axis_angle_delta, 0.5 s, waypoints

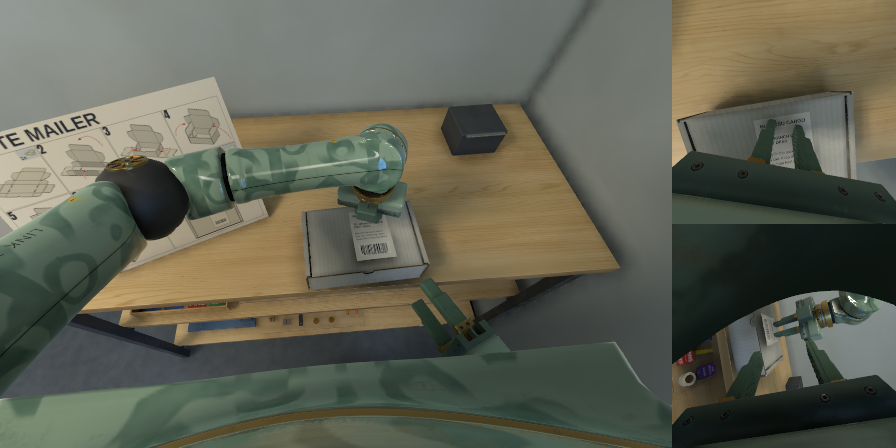R 238 -153 959, 91 38 -15, 16 2 99, 60. L 432 -98 904, 18 -6 -98, -34 -94 0, 24. Base. Camera 116 -5 1408, 51 -4 -86, -8 -100 0

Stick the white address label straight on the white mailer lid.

right position: -0.7 -0.4 0.5; rotation: 0.31 -0.73 -0.61 0.3
left position: -0.1 0.0 -0.6; rotation: -0.44 0.85 0.28 0.5; gripper: 2.4
